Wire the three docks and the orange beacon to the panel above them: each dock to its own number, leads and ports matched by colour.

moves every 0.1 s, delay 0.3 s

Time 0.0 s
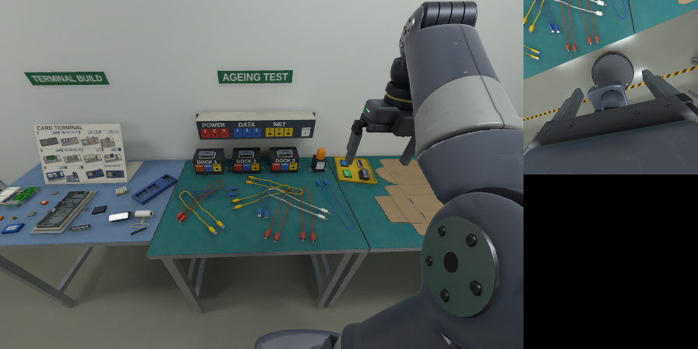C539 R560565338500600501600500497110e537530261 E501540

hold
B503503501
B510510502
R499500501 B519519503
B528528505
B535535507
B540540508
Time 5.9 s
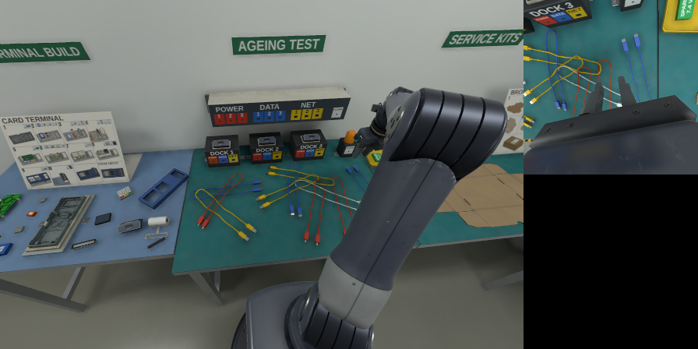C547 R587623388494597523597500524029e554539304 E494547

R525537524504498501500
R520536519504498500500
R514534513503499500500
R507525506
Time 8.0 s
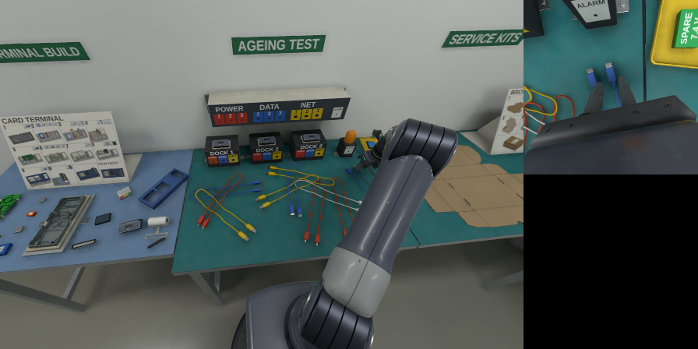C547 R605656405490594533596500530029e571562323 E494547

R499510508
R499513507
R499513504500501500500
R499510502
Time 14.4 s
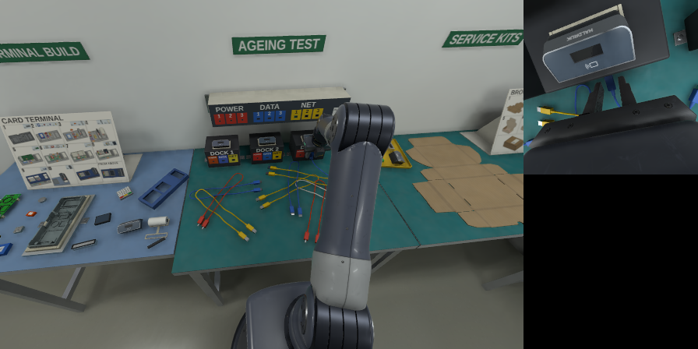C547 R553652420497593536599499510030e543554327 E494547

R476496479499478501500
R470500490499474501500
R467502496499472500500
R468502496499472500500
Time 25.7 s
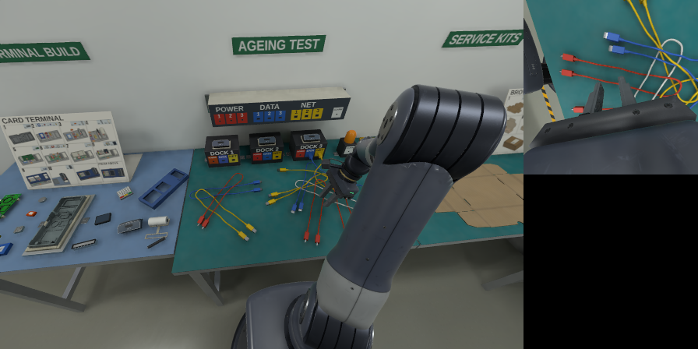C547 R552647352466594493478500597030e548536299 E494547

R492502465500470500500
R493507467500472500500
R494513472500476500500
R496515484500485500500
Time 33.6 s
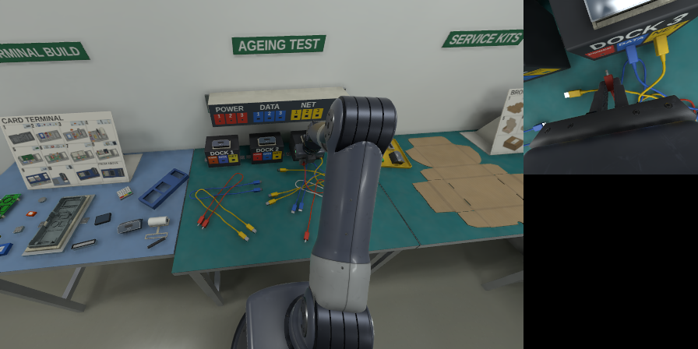C547 R542654411496594535599500511014e538549323 E494547

R500499512501500500500
R500499510501500500500
R499499507
R499499506
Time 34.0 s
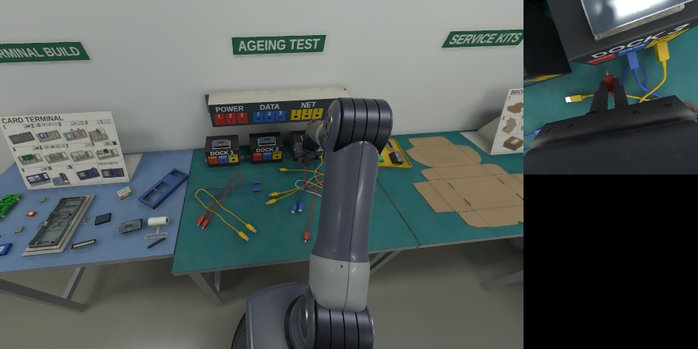C547 R542654414496594535599500511014e538551325 E494547

R500499505
R500499503
hold
hold
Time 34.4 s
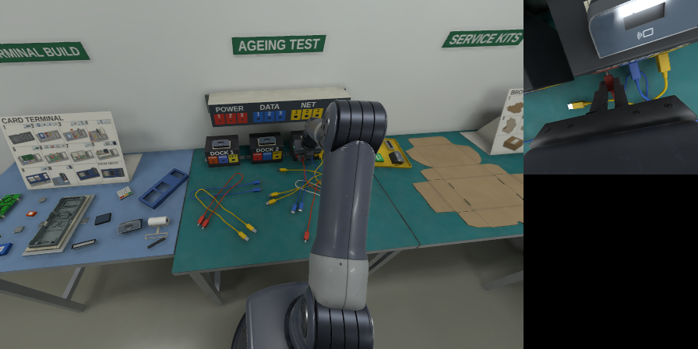C547 R542654418497594535599500511014e538553327 E494547

R500499507
R499499513
R499500516
R499500518
R499501516506500500500
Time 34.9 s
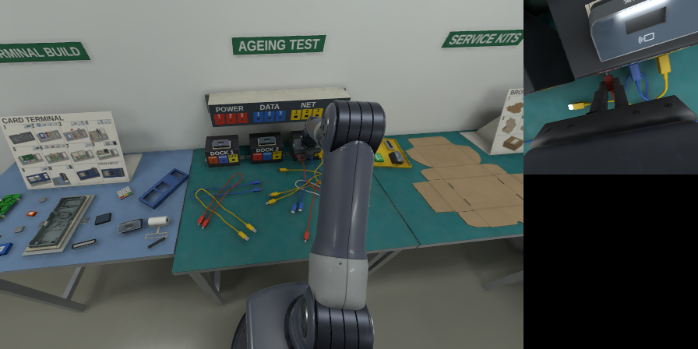C547 R542654419496594534599500511014e538554328 E494547

R499501516507500500500
R499500516503500500500
R499499515499500500500
R500500511501500500500
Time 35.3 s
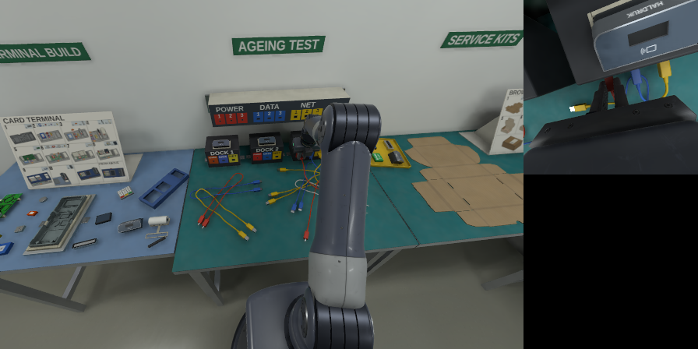C547 R541654421496594534599500511014e538556331 E494547

R500500506505500500500
R500501505506500500500
hold
R500500506
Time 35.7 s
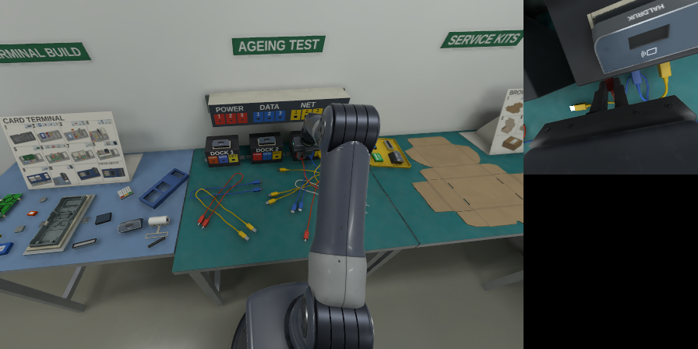C547 R541653421496595531599500511014e538556331 E494547

hold
R500500506502500500510
R500500506502500500505
R500500501501500500510
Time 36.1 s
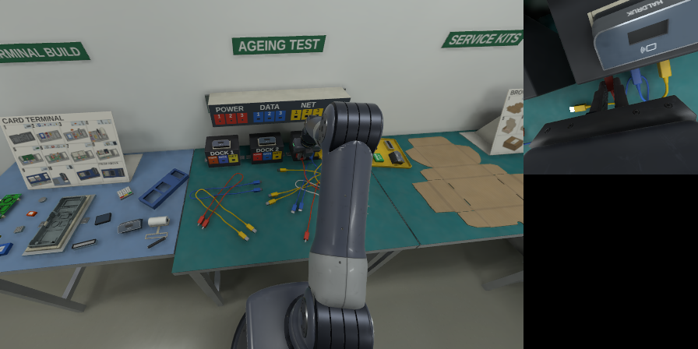C547 R541654420496594534599500511014e538555329 E494547

R500493493
R501487485
R502481475
R503480467500499500500
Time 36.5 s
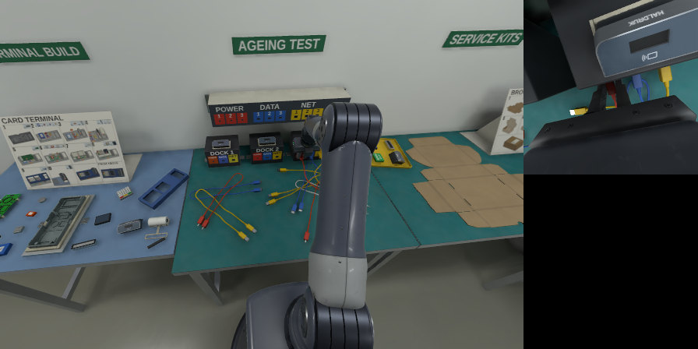C547 R541653421496594535599500511023e538555329 E494547

R499484468500490500500
R494492476499480500500
R489498487499474500500
R486501497499471500500
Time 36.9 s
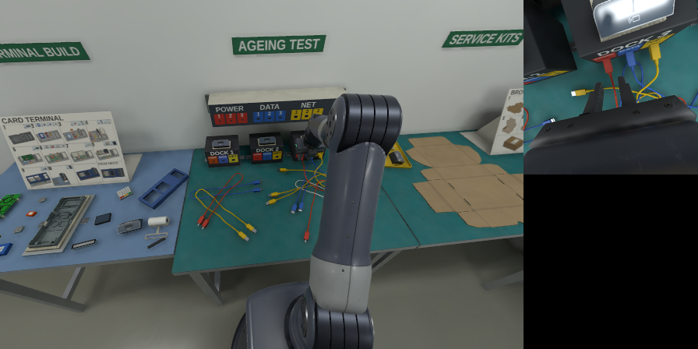C547 R542646410496593536599500513029e538547320 E494547

R486502502500470501500
R486502502500470501500
R487501501500471500500
R486501501500470500500
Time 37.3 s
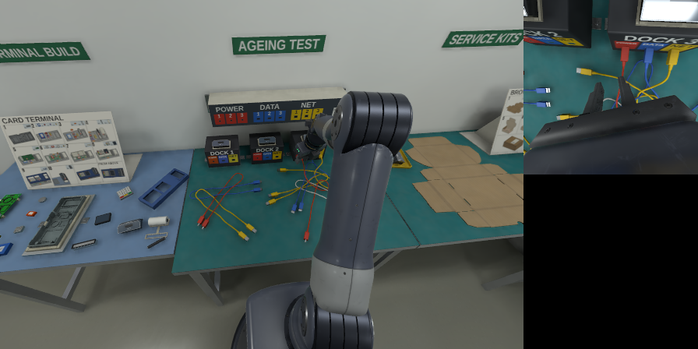C547 R537646406483594530586500550029e539545317 E494547

R486501501500470500500
R487502501500470500500
R487502501500470500500
R487503501500471500500
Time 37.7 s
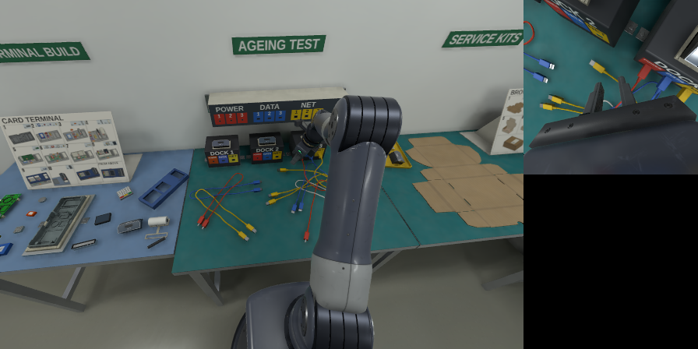C547 R531646407471594520556500583029e540549322 E494547

R488508501500474500500
R490514501500477500500
R494515500500486500500
R498512499500495500500
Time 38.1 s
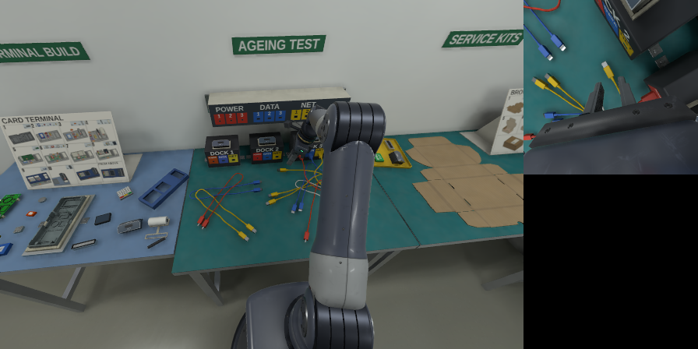C547 R525648407466594506516500599029e539554328 E494547

R500507499
R500504499
hold
R500500499
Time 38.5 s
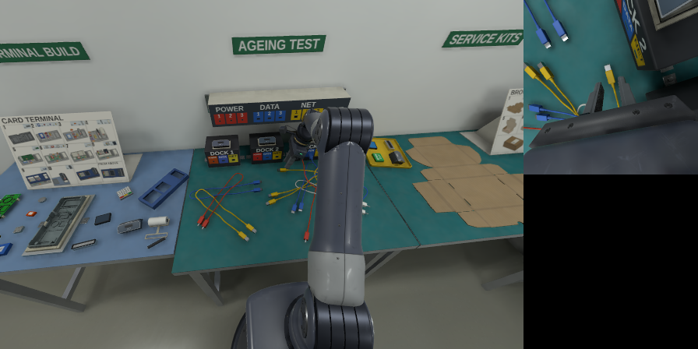C547 R523654407466594499498500600029e538560333 E494547

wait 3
R498502499
R495507499
R493513499
R494516499
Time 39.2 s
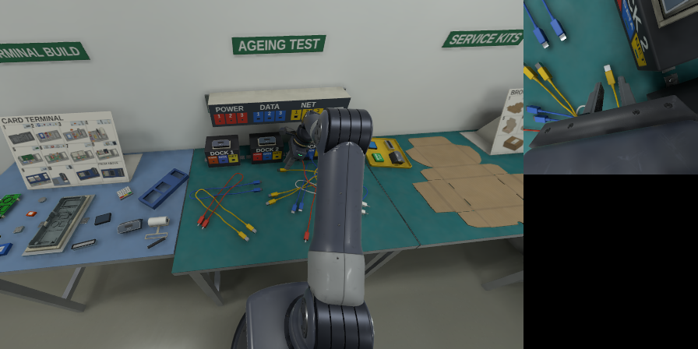C547 R523655407466594499499500600029e538560334 E494547

R497514499
R499510499
R500505499
hold
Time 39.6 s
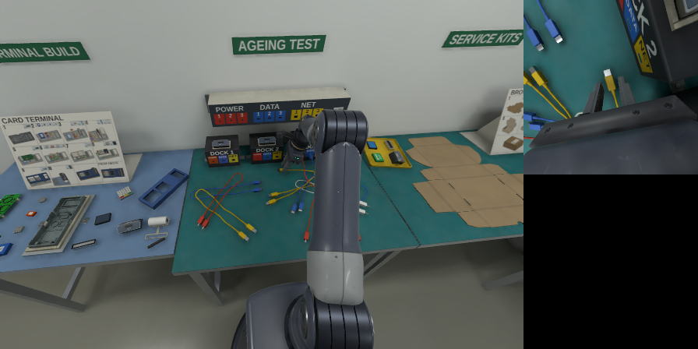C547 R521660408466594499499500600029e537562335 E494547

hold
R500502499500500500471
hold
hold
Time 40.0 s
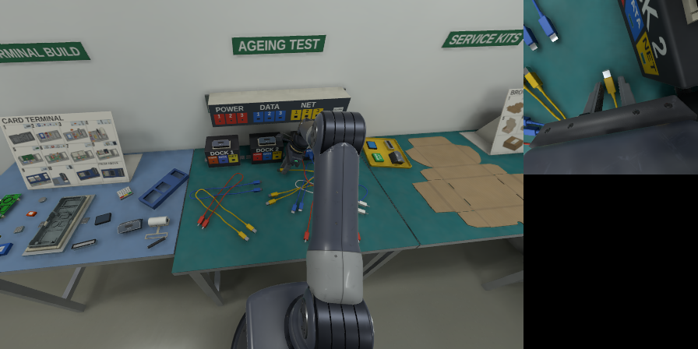C547 R520662408466594500499500600029e537563336 E494547

hold
hold
hold
R500496497
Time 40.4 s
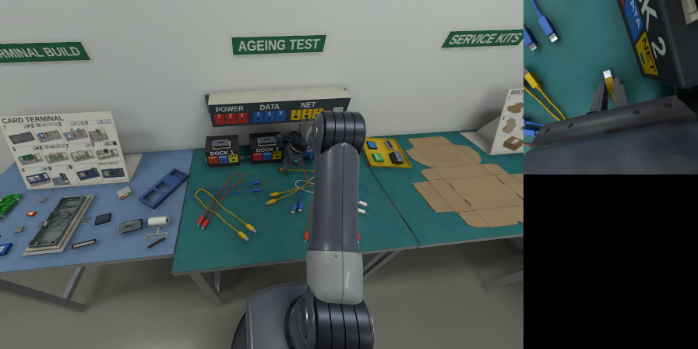C547 R520662408466594500499499600014e537563336 E494547

R501489494500501500500
R504475492500504500500
R508465492500508500500
R515462497500516500500
R521466502500524500500
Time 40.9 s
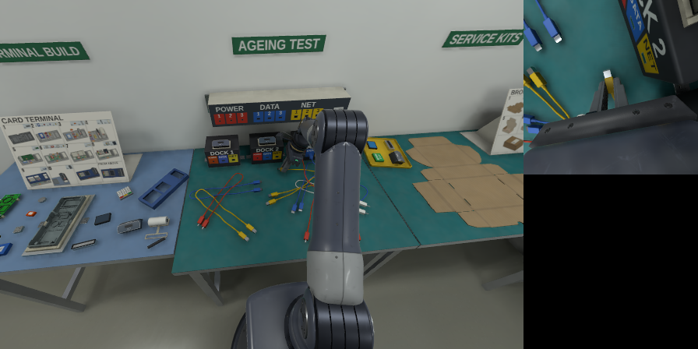C547 R520659406466594500500500600014e537562335 E494547

R524468505500528500500
R525469505500528500500
R524470505500528500500
R524470506500529500500
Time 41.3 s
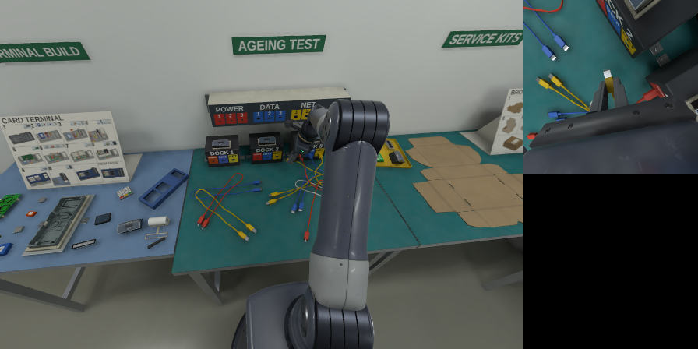C547 R527644406467594510528500596014e539553326 E494547

R524470506500529500500
R525470506500528500500
R525469506500528499500
R524470506500529499500
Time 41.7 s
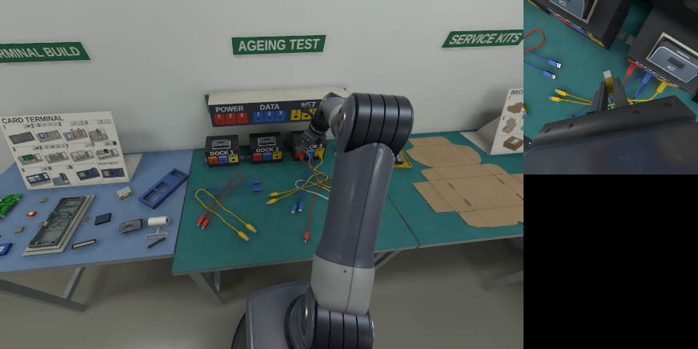C547 R538631409474594523565500576014e541546319 E494547

R524470505501529500500
R524471507501527500500
R519475514500523500500
R513482522500518500500
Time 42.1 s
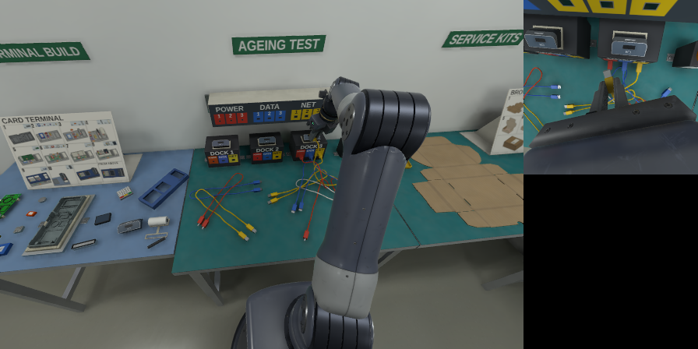C547 R548619412486594532591500542014e542543314 E494547

R506490520500510500500
R501496514
R499499507
R500500503
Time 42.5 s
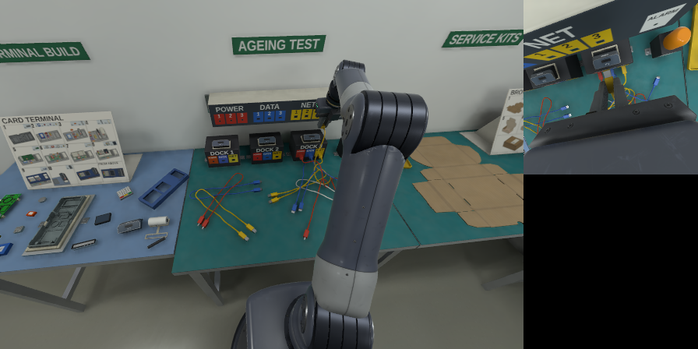C547 R555609419496594535599500512014e543544315 E494547

hold
hold
R500499499
hold
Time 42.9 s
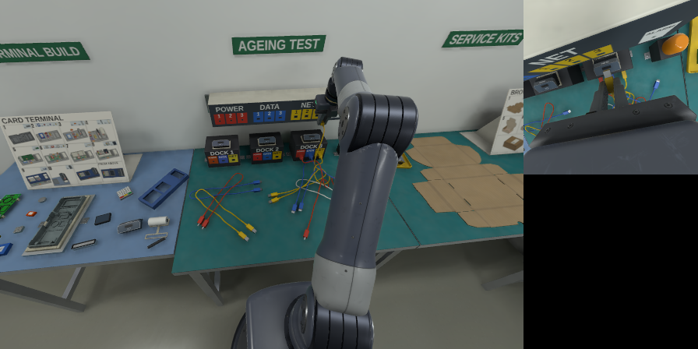C547 R555609422496594535599500511014e543547319 E494547

hold
R500499500500501500500
R499499504
R498499508
R498499511
R498499513
R498499510
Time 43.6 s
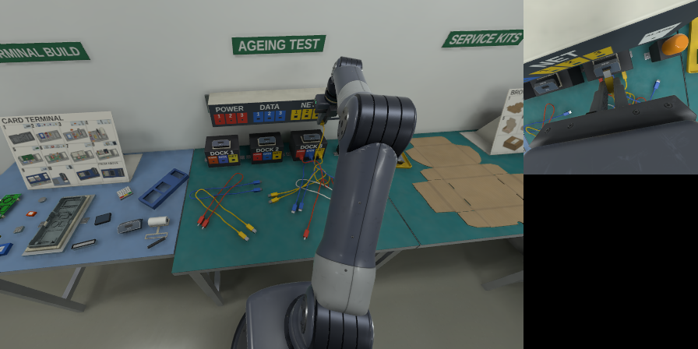C547 R555609423496594535599500510014e543547320 E494547

R499500508
R499499507
R499499508
R499499511501500500500
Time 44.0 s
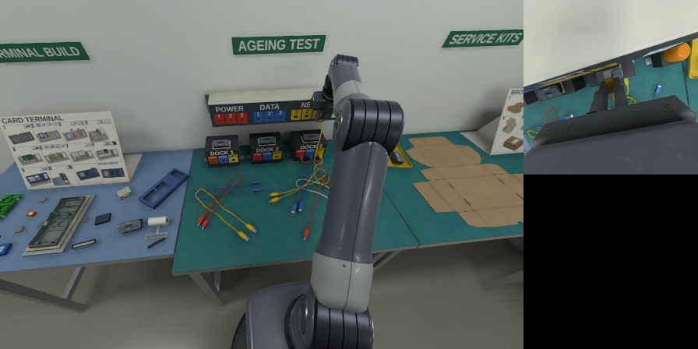C547 R554609428496594535599500510014e543551324 E494547

R499500515
R499500517
R499500518
hold
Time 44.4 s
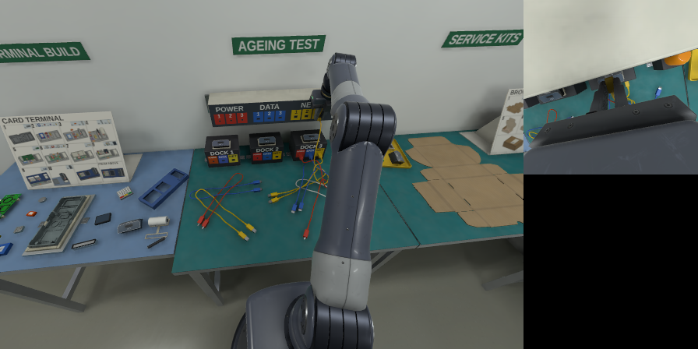C547 R554609431496594534599500510014e543555328 E494547

R499500515
R500500509
R500500503
R500500502
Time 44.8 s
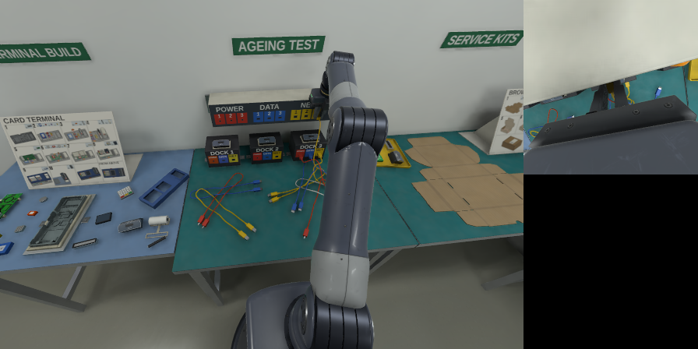C547 R554609433496595532599501511014e543559333 E494547

hold
hold
R500500503502500500510
R500500503502500500505
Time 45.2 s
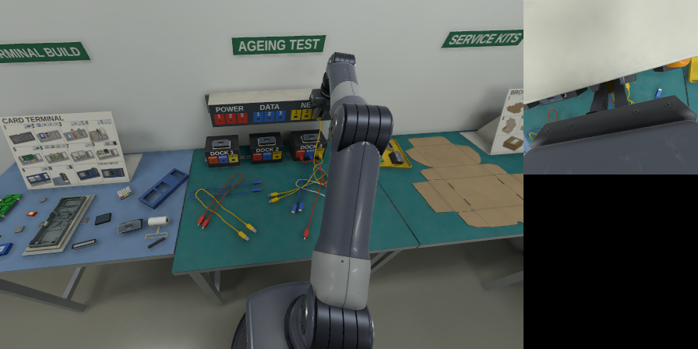C547 R554609432496594534599500510014e543556329 E494547

R500500502501500500513
R500496496
R500490491
R502483480
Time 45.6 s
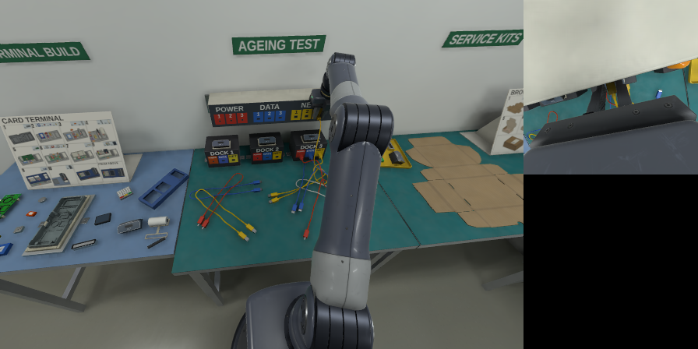C547 R554609433496593535599500510020e543556329 E494547

R504479468
R501483460500494500500
R495493457500483500500
R490502461499475500500
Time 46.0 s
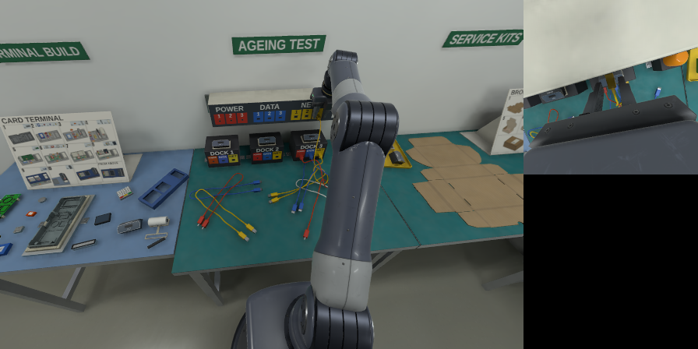C547 R554606429496593536599500510029e543552324 E494547

R487507467499471500500
R486509472499470500500
R486509473500470500500
R486509473500469501500
